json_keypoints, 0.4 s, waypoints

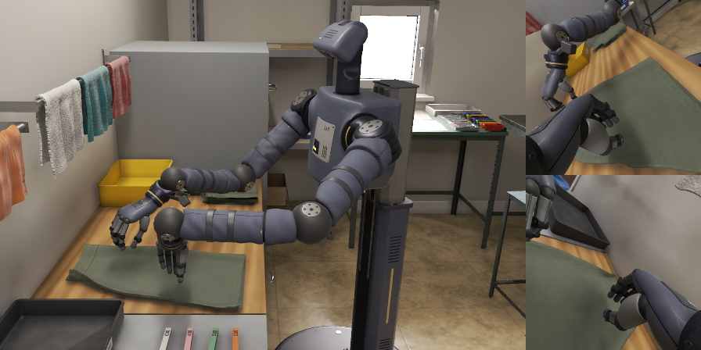R 704 8 66, 29 1 -96, 87 41 27, 21, tips 15 29 125, 21 65 126, 4 64 125, -12 65 122, -27 67 110. L 588 196 59, -1 -4 -100, 16 99 -4, 20, tips 15 -29 125, 21 -64 125, 4 -64 126, -13 -65 122, -28 -67 110. Base. Camera 748 1357 731, -29 -90 -33, -95 31 1
{"right": {"points": [669.1, 6.2, 180.7, 686.2, -0.6, 60.4, 721.6, 16.0, 71.3], "thumb": [14.6, 29.0, 124.6], "index": [21.1, 64.7, 125.6], "middle": [4.0, 64.5, 125.2], "ring": [-12.3, 64.9, 121.8], "little": [-27.2, 66.8, 109.7]}, "left": {"points": [588.8, 200.1, 179.2, 591.0, 215.3, 58.5, 584.8, 175.7, 60.1], "thumb": [14.7, -29.1, 124.6], "index": [21.1, -64.2, 125.4], "middle": [4.1, -64.3, 125.5], "ring": [-12.6, -64.8, 121.7], "little": [-27.9, -67.5, 109.6]}, "base": [0.0, 0.0, 0.000]}

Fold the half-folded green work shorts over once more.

{"right": {"points": [593.0, 32.7, 202.1, 595.8, 24.3, 80.2, 638.5, 39.2, 88.9], "thumb": [15.5, 25.1, 124.6], "index": [21.2, 69.0, 125.6], "middle": [4.0, 67.9, 125.2], "ring": [-12.3, 68.3, 121.8], "little": [-27.2, 71.6, 109.7]}, "left": {"points": [554.0, 234.6, 194.9, 550.7, 251.2, 73.8, 558.6, 205.8, 76.2], "thumb": [14.6, -25.3, 124.6], "index": [21.1, -67.7, 125.4], "middle": [4.1, -69.1, 125.5], "ring": [-12.6, -68.2, 121.7], "little": [-27.9, -69.9, 109.6]}}
